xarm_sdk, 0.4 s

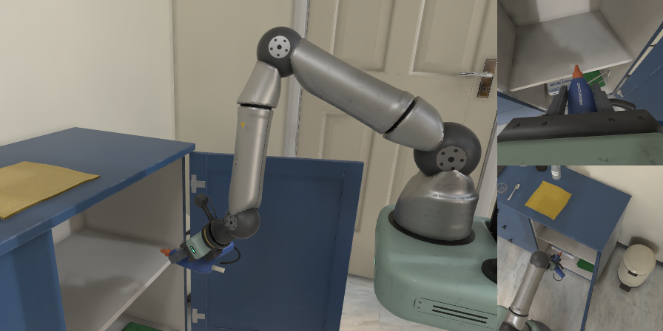R 588 72 593, 76 -15 -64, -19 -98 0, 43. Base. Camera 192 777 1099, 29 -90 -32, -95 -32 4
arm.set_servo_cartesian([588.3, 72.5, 592.7, -179.9, -50.5, -11.2])
arm.set_gripper_position(333)
base.move(0.0, 0.0, 0.0)

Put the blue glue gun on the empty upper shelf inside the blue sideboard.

arm.set_servo_cartesian([588.2, 72.7, 554.5, -180.0, -50.4, -11.0])
arm.set_gripper_position(281)
base.move(-0.3, 0.0, 0.0)
